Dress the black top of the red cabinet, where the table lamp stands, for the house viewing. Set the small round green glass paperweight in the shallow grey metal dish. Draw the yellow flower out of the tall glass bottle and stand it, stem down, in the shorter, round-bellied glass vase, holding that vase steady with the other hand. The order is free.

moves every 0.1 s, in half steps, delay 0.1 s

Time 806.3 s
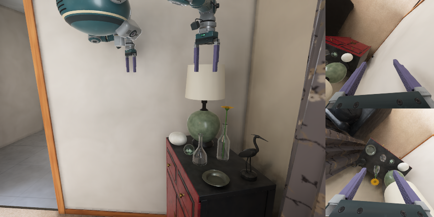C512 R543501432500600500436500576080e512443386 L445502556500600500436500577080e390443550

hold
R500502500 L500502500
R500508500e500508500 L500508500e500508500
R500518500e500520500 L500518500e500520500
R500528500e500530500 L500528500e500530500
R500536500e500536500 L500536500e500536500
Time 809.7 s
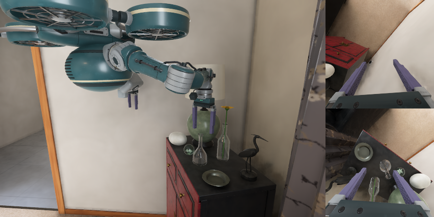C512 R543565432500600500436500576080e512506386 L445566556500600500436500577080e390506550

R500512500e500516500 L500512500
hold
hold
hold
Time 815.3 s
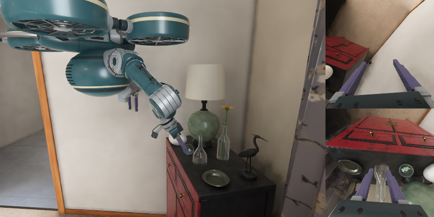C512 R527592439551586510481499598033e501522381 L445569556500600500436500577080e390510550

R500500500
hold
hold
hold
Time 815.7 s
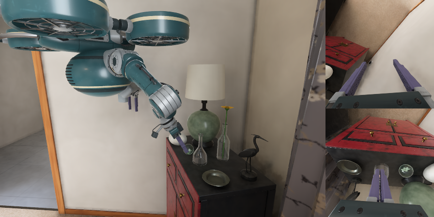C512 R527593439550586510481500598000e501522381 L445569556500600500436500577080e390510550

R490502522501500498540
R480506549500502496540
R479510577500504496540
R488512592500504493540
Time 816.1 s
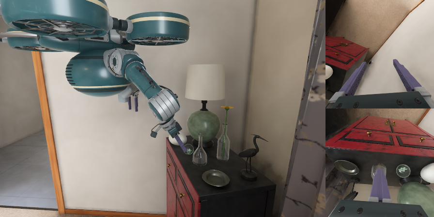C512 R525593443551585510481500598000e499527384 L445569556500600500436500577080e390510550

R504510598500502493540
R515510592502502494540
R521506575500502496540
R519504552502502497540
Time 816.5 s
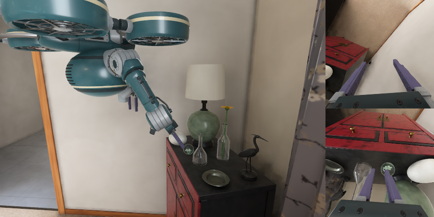C512 R525595462555583509484500599033e496540402 L445569556500600500436500577080e390510550

R512502526501500498538
hold
hold
hold
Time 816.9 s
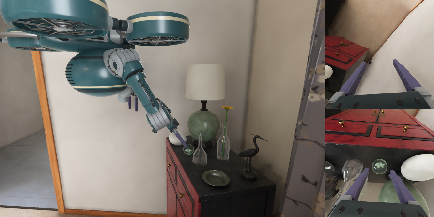C512 R527596469556582509484500599069e495542409 L445569556500600500436500577080e390510550

R500500500
R506510502
R519528503e506498506
R528540504e506498509
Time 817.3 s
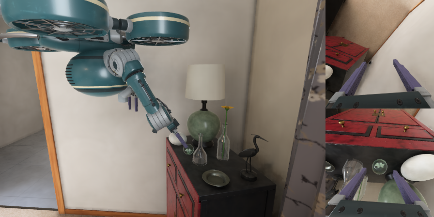C512 R528597469556582509484500599080e495542409 L445569556500600500436500577080e390510550

R528540504e504500509
R523534505e501500510
R519530503
R515522502
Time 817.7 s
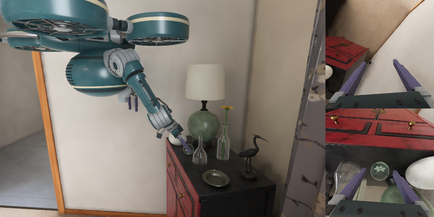C512 R533604470556582509484500599080e496542411 L445569556500600500436500577080e390510550

hold
hold
hold
hold
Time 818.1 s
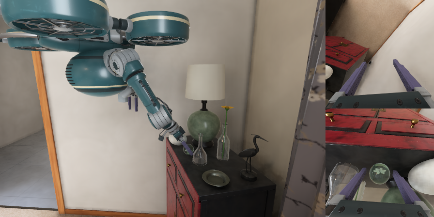C512 R535607470556582509484500599080e496542412 L445569556500600500436500577080e390510550

R500500500500500500460
R500500500500500500460
R500500500500500500460
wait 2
R500500500500500500460
R500500500500500500460
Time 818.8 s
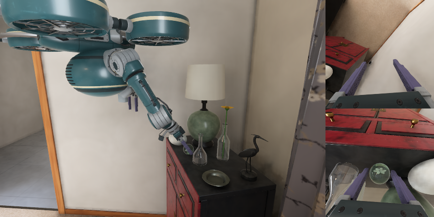C512 R535607470556582509484500599063e496542412 L445569556500600500436500577080e390510550

R500500500500500500490
R500500500500500500490
R500500500500500500490
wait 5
R498470499
R493440496
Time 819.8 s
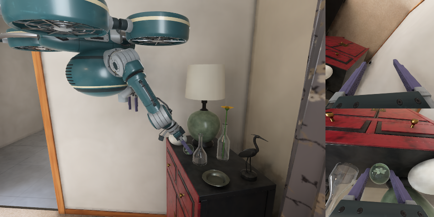C512 R535607470556582509484500599057e496542412 L445569556500600500436500577080e390510550

R471428479500496500500
R447440457500494500500
R444464424498490499500e499474416
R462486400499490497500e504454398
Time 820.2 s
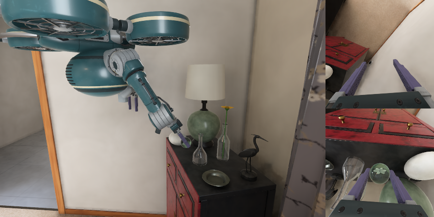C512 R529595466556582511482500598057e497540405 L445569556500600500436500577080e390510550

R489498386500490500500
R508498384500490500500
R527496384500492500500
R533496386500492500500
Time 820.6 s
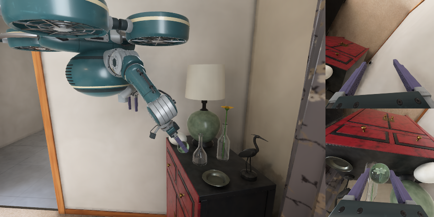C512 R526593445555582515474500597057e499527383 L445569556500600500436500577080e390510550

R541496391499492502500
R548496395497492501500
R565496402498490499500
R577500416498490499500
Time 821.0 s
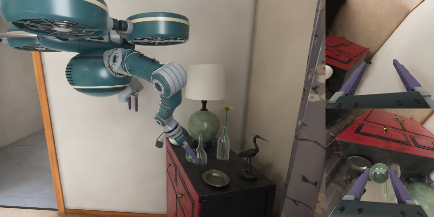C512 R534593423554582518468500595057e504502374 L445569556500600500436500577080e390510550

R587508442498492499500
R588520466500492500500
R562534485
R529542495500498500500
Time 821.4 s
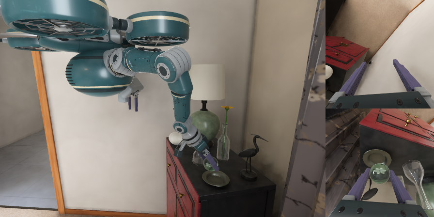C512 R551595410553582522462500592057e506496375 L445569556500600500436500577080e390510550

R506530502
R501512503
hold
hold
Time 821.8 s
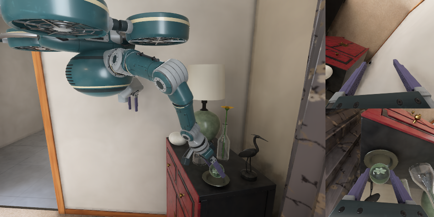C512 R555600409553582522461500592057e505503374 L445569556500600500436500577080e390510550

hold
R500514500
R502526501
R499528502
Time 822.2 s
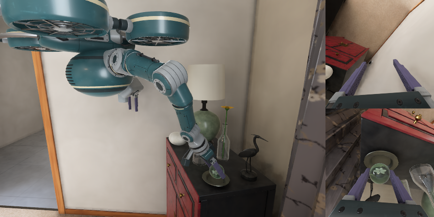C512 R554602409553582522461500592057e504504374 L445569556500600500436500577080e390510550

R500520500
hold
R500502500
hold
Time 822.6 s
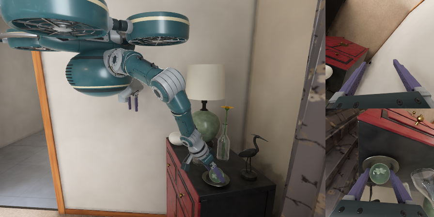C512 R554606409553582522461500592057e503509375 L445569556500600500436500577080e390510550

hold
R500500500500500500512
hold
hold
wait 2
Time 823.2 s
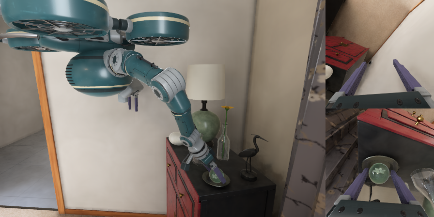C512 R554606409553582522461500592068e503509375 L445569556500600500436500577080e390510550

hold
hold
Re493504496
hold
Re484512492
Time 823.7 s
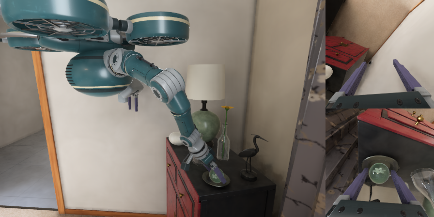C512 R555606409553582522461500592068e503509375 L445569556500600500436500577080e390510550

Re479516492
Re479516492
Re483514494
Re483514494
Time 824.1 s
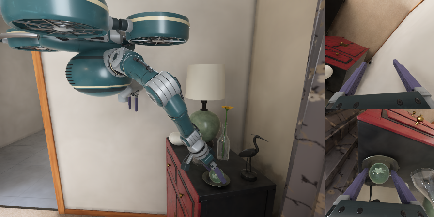C512 R554606409553582522461500592068e499512373 L445569556500600500436500577080e390510550

Re480518494
R498492499501498498500 L506500494499502497500
R489468498506496494500e472488477 L523502475501508491500
R486442503510492488500 L543506454501516484500
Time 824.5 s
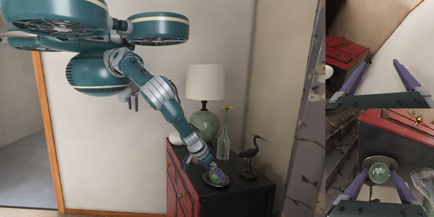C512 R554605409553582523460500592069e496514372 L446569555501600500437501577080e390510550

R488430516516488482500 L561510434499522476500
R496430528521484475500 L569510425499526471500
R503438535526482471500 L574508417501528469500
R509448539526480471500 L574508417501528469500
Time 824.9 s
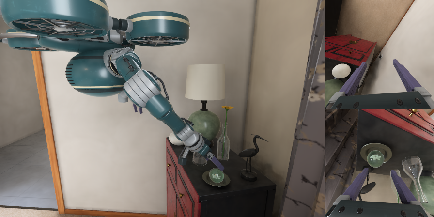C512 R552591412561570537452495588069e486510365 L459571542518598499451510586080e392514549

R511452545526480471500 L575508420499528468500
R513452546524482473500 L575508420499528468500
R517454544524482473500 L573508419499528468500
R521454545524482473500 L574506417499528468500
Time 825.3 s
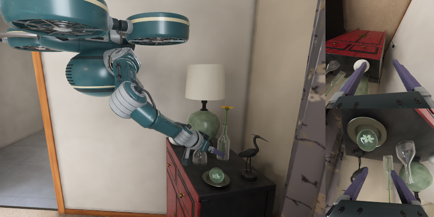C512 R554581421566550556439491579069e476518365 L474573525538592493472518594080e398521546

R524454544524482473500 L572506418501526469500
R526454545524482473500 L572506418501526469500
R529452544524482473500 L573506416499528468500
R530452545524482473500 L572506418499528468500
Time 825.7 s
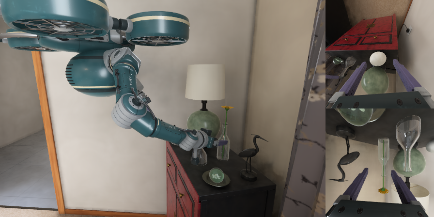C512 R560572430565526571428491569069e475527371 L489574507555582484495522597080e405529541

R532454547524482473500 L571506419502528468500e538526467
R533454545524482473500 L572506418502528468500e541522465
R534454543523482475500 L571506419501526469500e544520464
R534456540521484475500 L570506417499528468500
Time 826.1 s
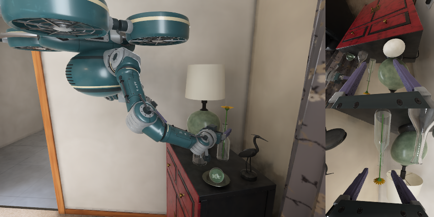C512 R566563440558501582418495558069e483534380 L504575490567569472519520596080e413535534

R527464532517486480500 L570506417501528469500
R517476522511490486500 L570506417501528469500
R508488510 L568506415501528469500
R502496504 L566506419501526469500
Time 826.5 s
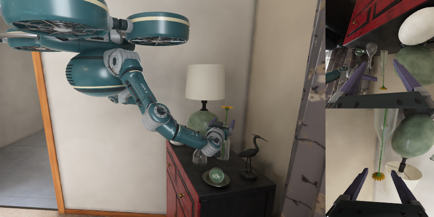C512 R571556445549485586413500550069e493537390 L518576473573553458542514590080e424538525

L559506426498524473500
L555506433499522476500
L549504449502518478500
L543502463502514482500
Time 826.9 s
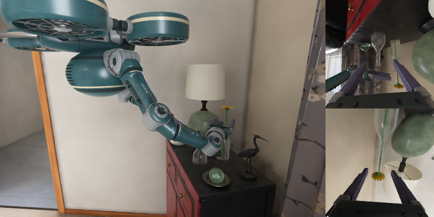C512 R571556446549485586413500550069e494537391 L530577457574539444558505581080e440531517

L528500478500508488500
hold
hold
hold
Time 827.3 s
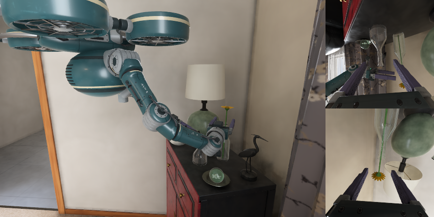C512 R571556446549485586413500550069e494537391 L534577452573534441563500578080e450524507

hold
L502500501
hold
Le496506502
hold
Re498508492 L499500502e496512514
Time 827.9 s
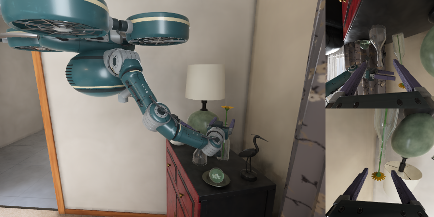C512 R571556446549485586413500550069e494537391 L535577453573534441563500578080e450525508

Re495514485 Le497516519
Re493520481 Le497522524
Re494522480 Le495526523
Re492524479 Le494532525
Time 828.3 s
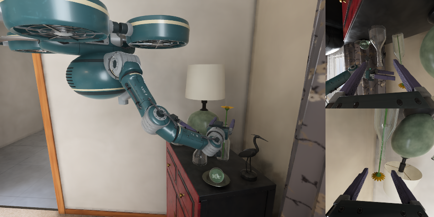C512 R571556446549485586413500550069e493539388 L534577453573534441563500578080e449528511

R500498500e493526477 Le492536523
Re493526477 L500498500e493540522
R500498500e495526478 Le493540519
Re497526479 Le494540517
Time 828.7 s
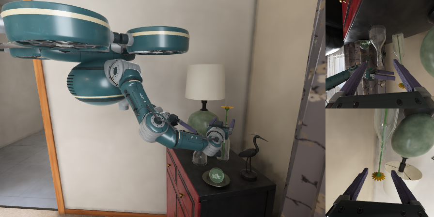C512 R571556446549485586413500550069e491544384 L534577453573534441563500578080e447535515

Re499526480 Le495540516
Re499524480 Le497540512
Re500524481 Le498538511
R500500500e501524484 Le500534512
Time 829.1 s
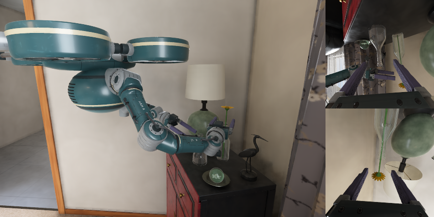C512 R571556446549485586413500550069e490549379 L534577453573534441562500578080e446543519

Re501524484 Le501532510
Re501524484 Le502532508
Re501522487 Le502528508
R500502500e502518489 L501500498e503522507
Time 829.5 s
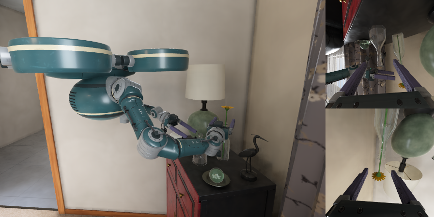C512 R571556446549485586413500550069e490554376 L534577453573534441562500578080e446550521

Re502514494 Le502516504
L500502500
Re501506498 Le501506503
L500502500
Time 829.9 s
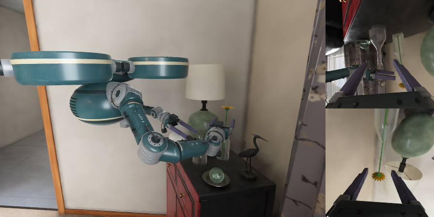C512 R571556446549485586413500550069e490557374 L534577453573534441562500578080e446553522

hold
hold
hold
R511498519500500500460 L516510486500500500460
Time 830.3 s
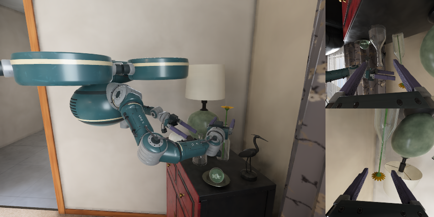C512 R571556446549485586413500550069e490557374 L535577453573534441563500578080e447554522

R521494537 L532516473
R530490545 L540518466
R529492544 L539520468
R524494541500500500500 L534518472
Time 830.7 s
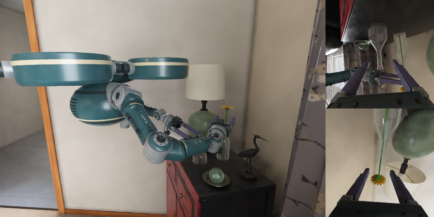C512 R575555452549485586413500550057e495557377 L540580448573534441563501578071e451552516

R520494532 L528512478
R510496518 L518506490
R503500507
hold
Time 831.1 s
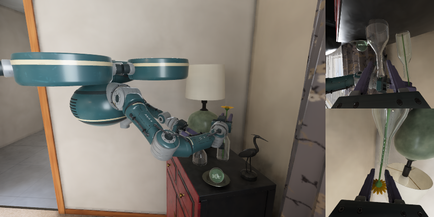C512 R579553458549484586413500550029e500558381 L545582444573534441563500578040e456546508

hold
hold
R500500500500500500496 L500500500500500500496
hold
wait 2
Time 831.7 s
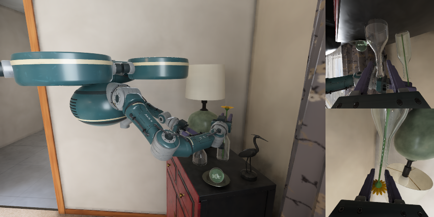C512 R579554459549485586413500550029e500558381 L546582444573534441563500578039e457545507

R500500500500500500496 L500502500500500500496
hold
R500500500500500500496 L500500500500500500496
hold
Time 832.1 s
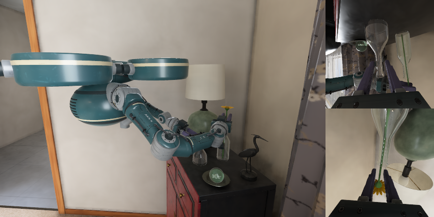C512 R579553459549485586413500550018e500558381 L546583444573534441562500578029e457545507

R500500500500500500496 L500500500500500500496
hold
R500500500500500500496 L498500499500500500496
hold
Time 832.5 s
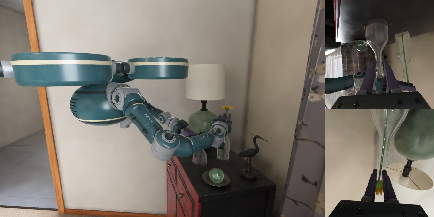C512 R579553459549485586413500550010e500557381 L546582444573534441562500578021e457545507

R500500500500500500497 L500500500500500500496
hold
R500500500500500500497 L502500501500500500496
hold
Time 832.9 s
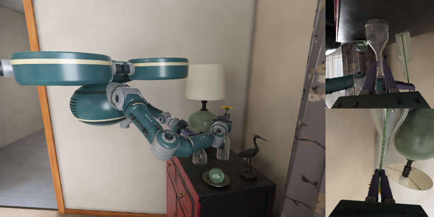C512 R579553458549485586413500550004e500557381 L545582444573534441563500578018e457545507

hold
L500500500
R500484500
R500456500500500500506
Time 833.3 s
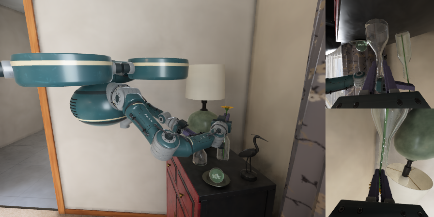C512 R579553458549485586413500550004e500557381 L545582444573534441563500578018e457545507

R501424498
R498398499
R498386499
R497384501
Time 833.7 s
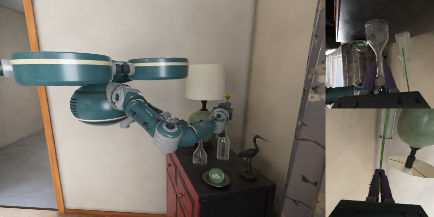C512 R579537458549485586413500550004e502549377 L545582444573534441563500578018e457545507

R498384499
R497386501
R496396502
R492406502503498499500
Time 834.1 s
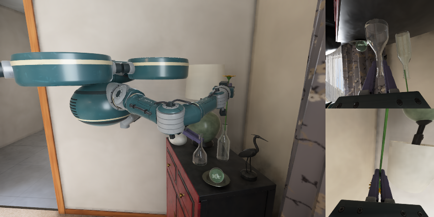C512 R578514458549485586413500550004e505533374 L545582444573534441563500578018e457545507

R479434496503490499500
R456466491502476501500
R438494486500466500500
R426502486501460498500
